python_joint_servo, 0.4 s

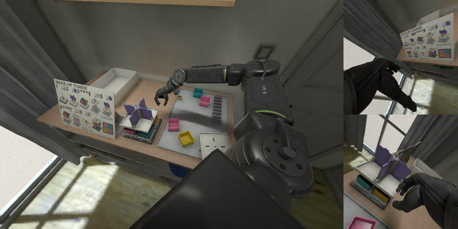R joints 95 69 -111 96 112 -39 -23, 528 -298 187, -6 12 -99, 78 63 2, 21, tips 13 22 105, 20 56 106, 5 55 105, -9 34 55, -18 33 50. L joints -24 127 29 118 89 -50 57, 503 263 368, 0 0 -100, -100 0 0, 81, tips 13 10 103, 18 -89 104, 3 -90 105, -11 -90 102, -24 -88 86. Torso joints 818. Base. Head -38 49. Camera 115 -49 645, 52 -40 -76, -61 -79 0
right.servo_j([1.663, 1.203, -1.939, 1.670, 1.961, -0.677, -0.399])
right.gripper.move(0.021)
right.move_thumb(0.013, 0.022, 0.105)
right.move_index(0.020, 0.056, 0.106)
right.move_middle(0.005, 0.055, 0.105)
right.move_ring(-0.009, 0.034, 0.055)
right.move_little(-0.018, 0.033, 0.050)
left.servo_j([-0.417, 2.223, 0.506, 2.064, 1.553, -0.865, 0.988])
left.gripper.move(0.081)
left.move_thumb(0.013, 0.010, 0.103)
left.move_index(0.018, -0.089, 0.104)
left.move_middle(0.003, -0.090, 0.105)
left.move_ring(-0.011, -0.090, 0.102)
left.move_little(-0.024, -0.088, 0.086)
torso.move(0.818)
base.move(0.000, 0.000, 0.000)
head.move(-0.662, 0.854)

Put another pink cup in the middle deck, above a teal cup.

right.servo_j([1.434, 1.196, -1.922, 1.578, 2.195, -0.659, -0.910])
right.move_thumb(0.013, 0.022, 0.104)
right.move_index(0.020, 0.056, 0.105)
right.move_ring(-0.009, 0.034, 0.054)
left.servo_j([-0.418, 2.224, 0.506, 2.063, 1.553, -0.866, 0.987])
head.move(-0.660, 0.853)
